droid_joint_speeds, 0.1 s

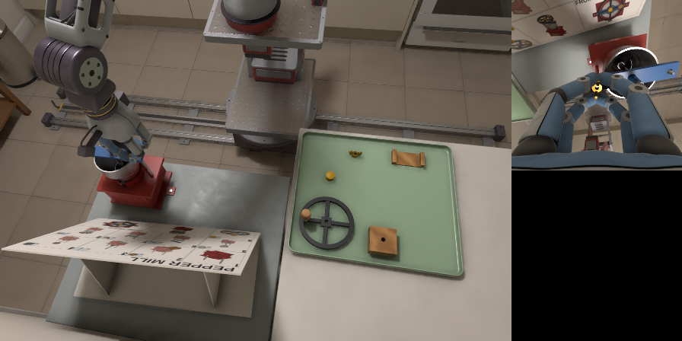R joints 15 31 98 0 51 84, 789 -151 205, 0 0 -100, -16 -99 0, 0, tips 18 -4 146, 18 9 146, -18 4 145, -18 -5 145. Torso joints 492. Base. Camera 1119 216 832, -45 -14 -88, -17 98 -7

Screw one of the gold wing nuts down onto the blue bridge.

[-0.01, -0.02, 0.03, -0.01, -0.05, 2.06, 1.00, 0.000, 0.000, 0.000, 0.000, 0.000, 0.000, 0.000, 0.000, 0.000, 0.000, 0.000, 0.000, 0.000, 0.000, 0.000, 0.00]
